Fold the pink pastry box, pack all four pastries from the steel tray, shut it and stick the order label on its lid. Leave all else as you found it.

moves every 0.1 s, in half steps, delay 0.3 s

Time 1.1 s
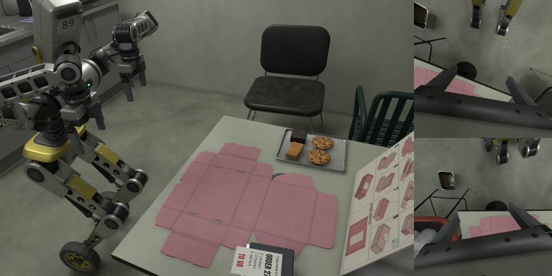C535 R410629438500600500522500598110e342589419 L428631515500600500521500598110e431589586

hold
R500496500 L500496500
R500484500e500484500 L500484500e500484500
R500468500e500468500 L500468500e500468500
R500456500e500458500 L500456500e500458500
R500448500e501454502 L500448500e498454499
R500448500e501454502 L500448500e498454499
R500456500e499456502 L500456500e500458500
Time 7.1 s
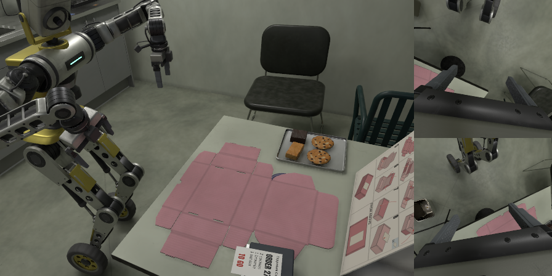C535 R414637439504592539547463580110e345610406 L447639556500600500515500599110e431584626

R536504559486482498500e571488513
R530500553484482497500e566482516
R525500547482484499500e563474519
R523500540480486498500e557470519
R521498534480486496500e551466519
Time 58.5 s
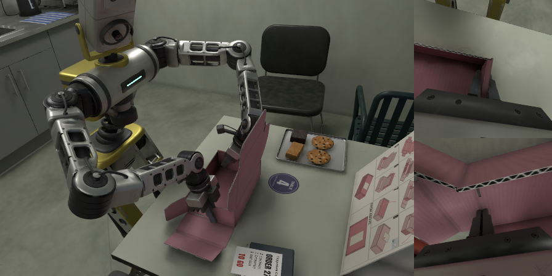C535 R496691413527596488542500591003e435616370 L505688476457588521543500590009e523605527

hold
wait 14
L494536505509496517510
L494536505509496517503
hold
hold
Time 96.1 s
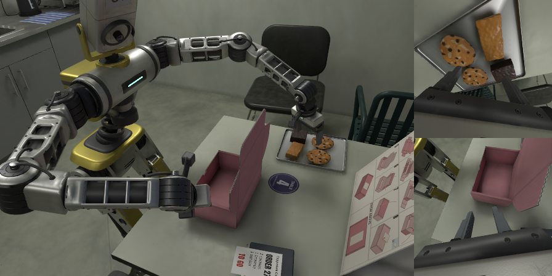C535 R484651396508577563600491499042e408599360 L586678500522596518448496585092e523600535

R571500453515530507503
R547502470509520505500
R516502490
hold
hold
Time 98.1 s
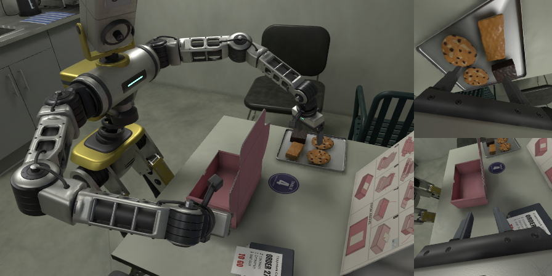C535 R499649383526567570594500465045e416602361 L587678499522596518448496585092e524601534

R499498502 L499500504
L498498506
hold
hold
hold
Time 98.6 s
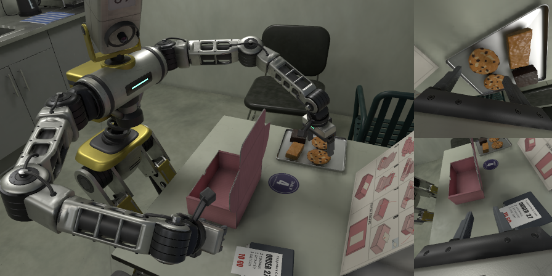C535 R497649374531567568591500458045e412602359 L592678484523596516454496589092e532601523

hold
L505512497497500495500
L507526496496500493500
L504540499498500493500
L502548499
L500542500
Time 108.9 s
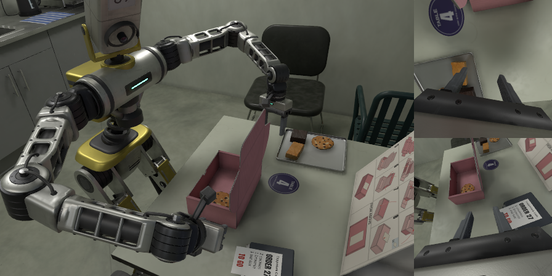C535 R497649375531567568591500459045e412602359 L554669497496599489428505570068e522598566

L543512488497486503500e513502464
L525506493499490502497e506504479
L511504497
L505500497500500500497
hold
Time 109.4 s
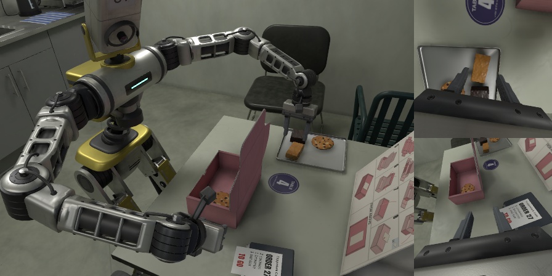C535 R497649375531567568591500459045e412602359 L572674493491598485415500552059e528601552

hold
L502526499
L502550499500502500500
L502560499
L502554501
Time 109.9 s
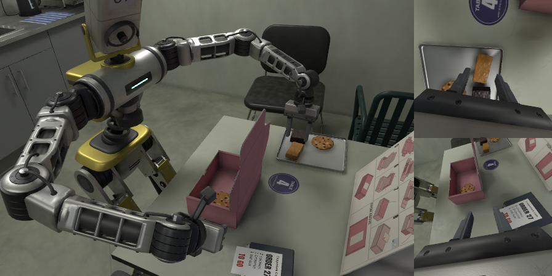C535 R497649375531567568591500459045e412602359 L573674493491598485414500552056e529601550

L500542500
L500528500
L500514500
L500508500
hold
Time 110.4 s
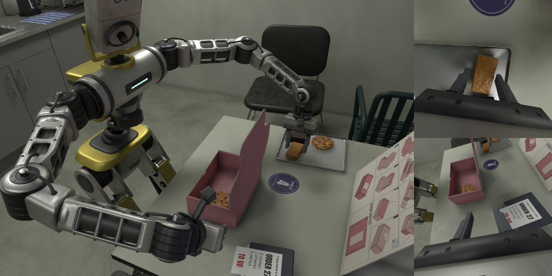C535 R497649375531567568591500459045e412602359 L573687492490598485415500552056e529608547

hold
L500498500501500498497
hold
L500500500500500500497
hold
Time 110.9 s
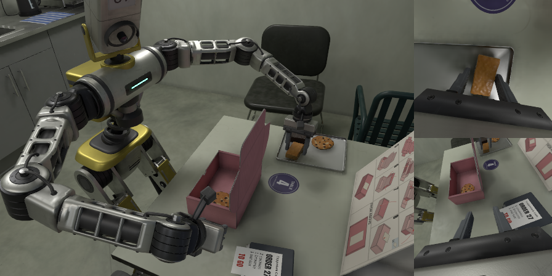C535 R497649375531567568591500459045e412602359 L573690492491598485415500552056e529609546

L500500500500500500497
hold
L500500500500500500497
hold
L500500500500500500497
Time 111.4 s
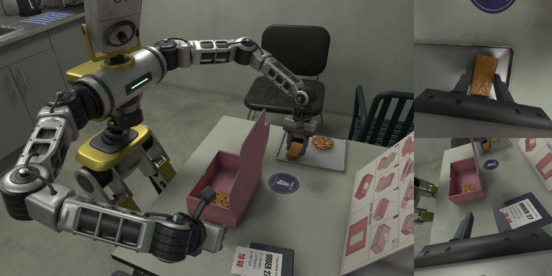C535 R497649375531567568591500459045e412602359 L573689492491599485415500552047e529609547

hold
L500500500500500500497
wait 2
L500490500500500500497
L500474500
L500438500
L496408501
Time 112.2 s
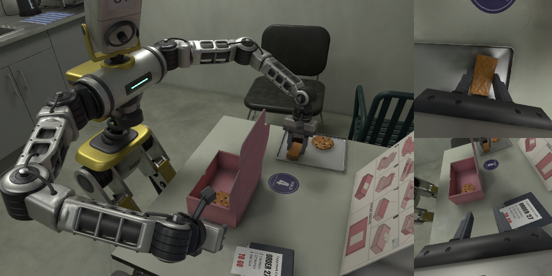C535 R497649375531567568591500459045e412602359 L573689492491599485415500552043e529609547

L478402504
L455416511499498502500
L426450517499496502500e475472561
L401482522500496500500e469484568
L389500521500496500500e466494565
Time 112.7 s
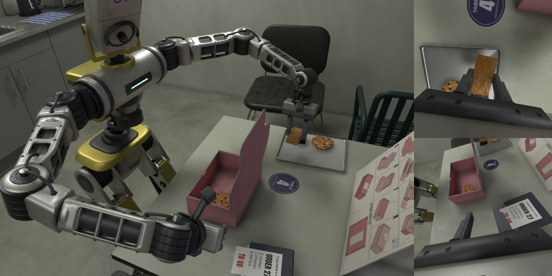C535 R497649375531567568591500459045e412602359 L570670493491599485415500552043e528601552

L390502513499496502500
L391502494499494502500
L392500476501494502500
L401500453501496502500
L414502432499496502500
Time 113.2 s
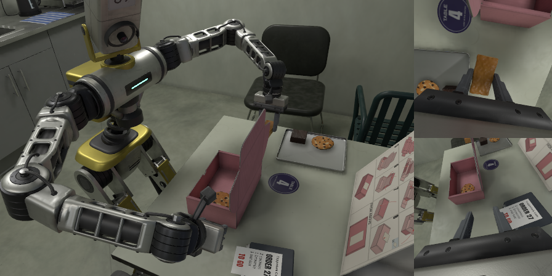C535 R497649375531567568591500459045e412602359 L546666497492598485413501549043e520597569

L427502417500494500500
L433500411e542482410
L439498406499496502500
L441498405499494502500
L441500405
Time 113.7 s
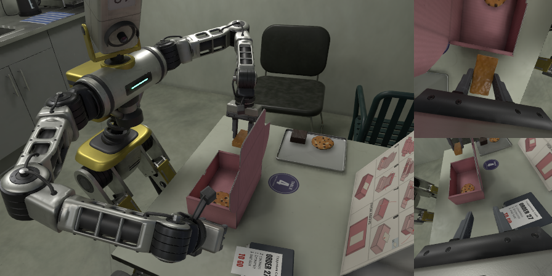C535 R497649375531567568591500459045e412602359 L520666481493599485410500544043e524597562

L445500412498496499500
L466500446
L487500481
hold
hold
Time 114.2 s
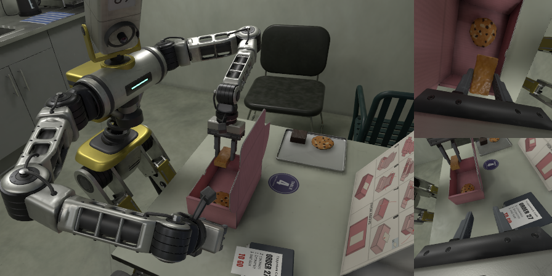C535 R497649375531567568591500459045e412602359 L504666457493599484409500541043e531594533

L502544501e502518494
L502586501e503538484
L500594500
L500578500
L499558502
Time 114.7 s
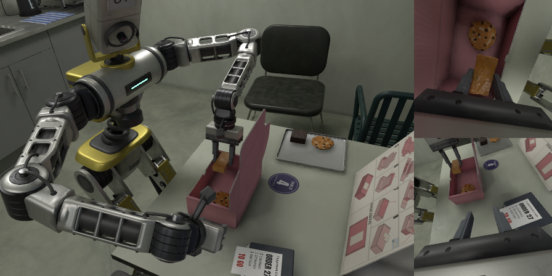C535 R497649375531567568591500459045e412602359 L504672456493598484409500541043e532596530

L500538500
L500518500
L500508500500498500510
hold
hold
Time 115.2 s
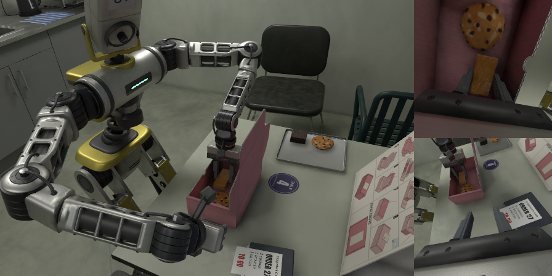C535 R497649375531567568591500459045e412602359 L504689456493598484409500541043e532606527

hold
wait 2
L502454501
L502408501
L501388504500502500500e498434520
L504396514502506499500
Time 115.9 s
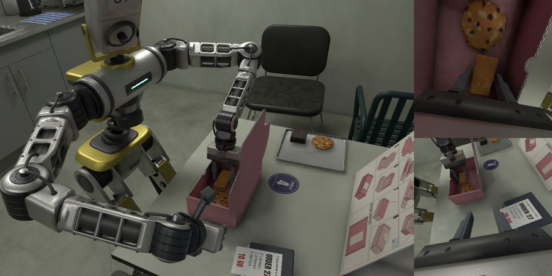C535 R497649375531567568591500459045e412602359 L504689456493598484408500540053e532607526

L518426537503518497500
L529460563504530495503
L537486578504536493500
L539496579505538491500
L543502573505538491500
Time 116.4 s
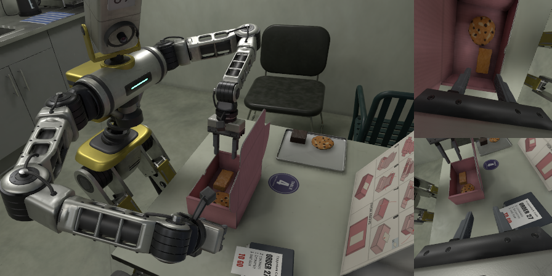C535 R497649375531567568591500459045e412602359 L507664461494599485412502548053e531593534

L548504569505538491503e478500564
L554506562505536491500
L558506557503536490500
L563508553505538491500
L567510548505538491503
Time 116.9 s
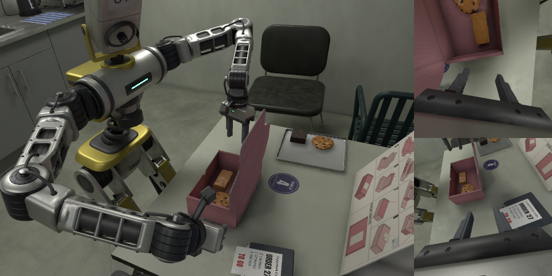C535 R497649375531567568591500459045e412602359 L518663481498600490435506576059e526593555

L573512543505538491500
L576512540505536491500
L579514536503536490500
L579514535503538490504e496502507
L579514535505538491500e499500502
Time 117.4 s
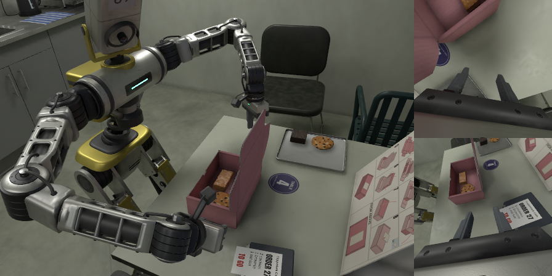C535 R497649375531567568591500459045e412602359 L536666494503600494465507593062e521596567

L579512535505538491500
L577514534503538490500
L579512535503538489503
L579512535503536489500
L576512531503536490500
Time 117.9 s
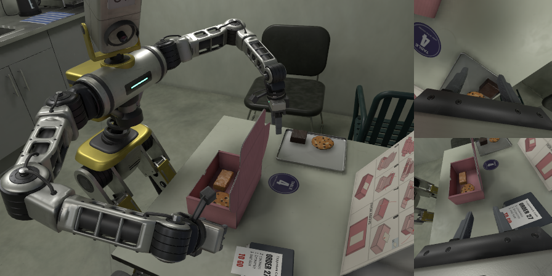C535 R497649375531567568591500459045e412602359 L558670504509599495499505600066e520597569

L565512526504532493500
L552508520504524493500
L535504515502516494500
L520502508501510496500
L510502503
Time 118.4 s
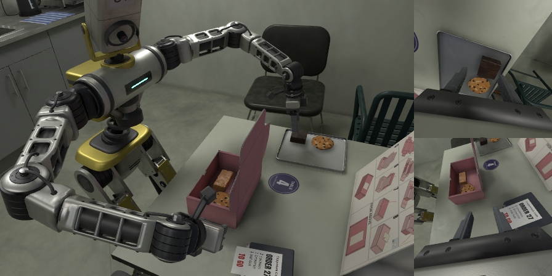C535 R497649375531567568591500459045e412602359 L577673512515599494531501595069e522599567

L504500501500502500500
hold
hold
L501522504500498500500
L504544507e505508491
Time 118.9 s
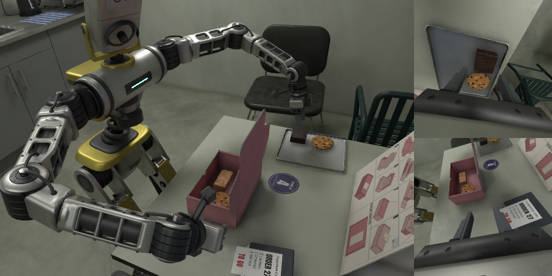C535 R497649375531567568591500459045e412602359 L582673514516598494537500593069e522600565

L503554505500498500500
L502550501
L500542500
L500528500
L500516500
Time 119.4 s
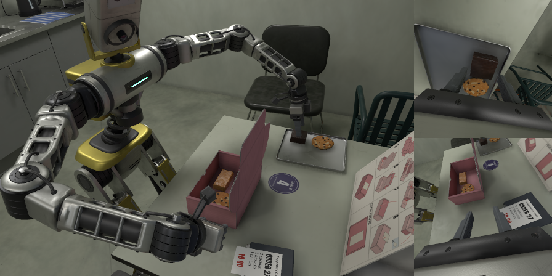C535 R497649375531567568591500459045e412601359 L582682515516599494536500593069e523601564

L500508500
L500502500
hold
L500500500500500500497
hold
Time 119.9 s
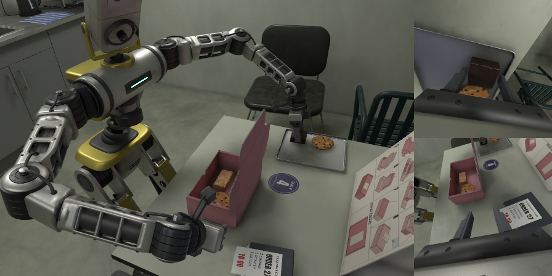C535 R497649375531567568591500459045e412602359 L582688515516598494536500593069e524604562

L500500500500500500497
hold
L500500500500500500497
hold
L500500500500500500497
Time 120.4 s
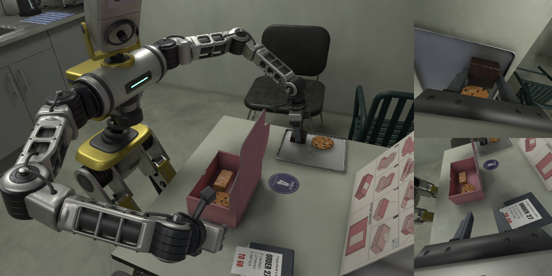C535 R497649375531567568591500459045e412602359 L582688515516598494536500593063e524604562

hold
hold
L500500500500500500497
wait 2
L500490500500500500497
L500476500
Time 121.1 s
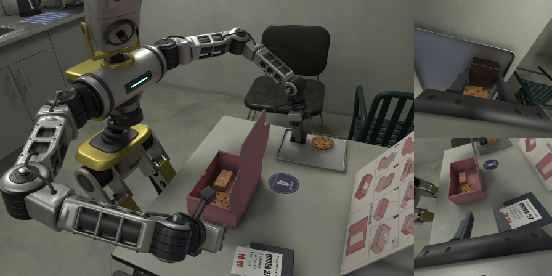C535 R497649375531567568591500459045e412602359 L582688515516598494536500593056e524604562

L500440500
L496412499500500500497
L477408493
L452424487
L426456484
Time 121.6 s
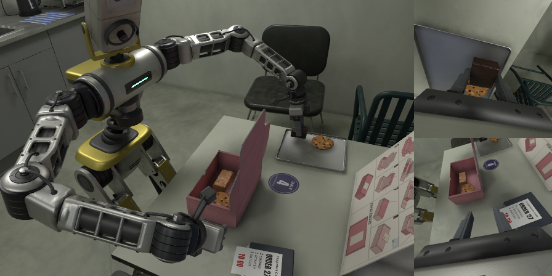C535 R497649375531567568591500459045e412602359 L582679515516598494536500593054e523602564

L406484478500502500497
L399500474
L399500467e488494513
L405500456499502502500
L409500447
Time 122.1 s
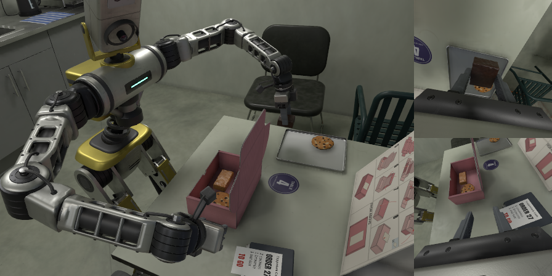C535 R497649375531567568591500459045e412602359 L564666511517598494537500593052e517598573

L418502433499502502497
L427502424
L441500413500502500500
L451500408500502500500e544484409
L456500403e540482395
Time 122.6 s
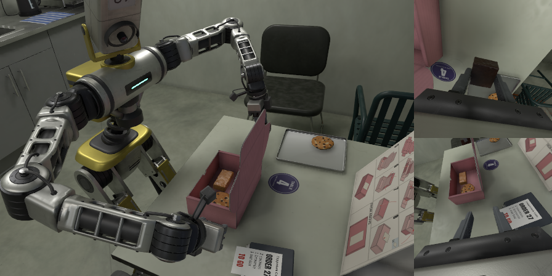C535 R497649375531567568591500459045e412602359 L542666499517598493538500593051e518596571

L461500402499502502500e532488395
L461500400e524494394
L461498400
L461498400500502500500
L465500410
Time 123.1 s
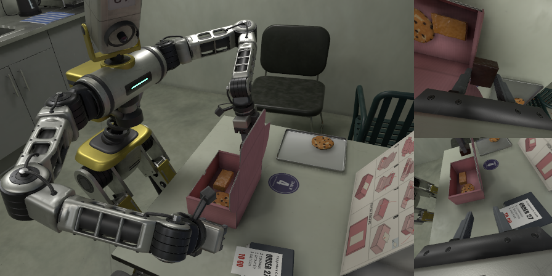C535 R497649375531567568591500459045e412602359 L528666474516598494539500592051e529593546

L478500443498502499500
hold
hold
hold
L500536500
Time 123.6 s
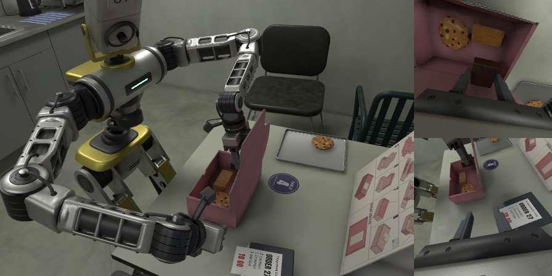C535 R497649375531567568591500459045e412602359 L519666450516598493540500591050e531593521

L502574501
L501586502
L499576502
L500556500
L500536500e498514491
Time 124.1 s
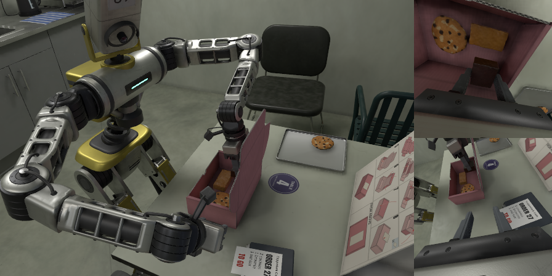C535 R497649375531567568591500459045e412602359 L520676450516598493541500591051e531597520

L500518500
L500510500500500500517
hold
hold
hold
